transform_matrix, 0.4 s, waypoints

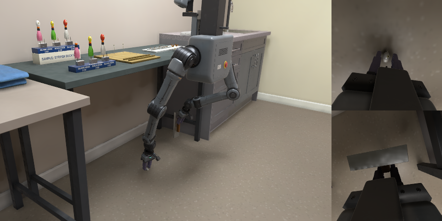R 342 -269 221, 41 -7 -91, -17 -99 0, 22. L 325 205 26, 17 -4 -98, -24 -97 0, 32. Base. Camera -704 1530 1099, 52 -78 -35, -83 -56 3
right matrix: 0.896 -0.167 0.412 0.342 -0.151 -0.986 -0.073 -0.269 0.419 0.003 -0.908 0.221; gripper: 0.022
left matrix: 0.957 -0.236 0.170 0.325 -0.232 -0.972 -0.045 0.205 0.176 0.003 -0.984 0.026; gripper: 0.032
base: 0.000 0.000 0.000

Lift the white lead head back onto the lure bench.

right matrix: 0.892 -0.167 0.420 0.342 -0.150 -0.986 -0.074 -0.268 0.427 0.002 -0.904 0.224; gripper: 0.000
left matrix: 0.957 -0.235 0.172 0.327 -0.232 -0.972 -0.042 0.205 0.177 0.001 -0.984 0.017
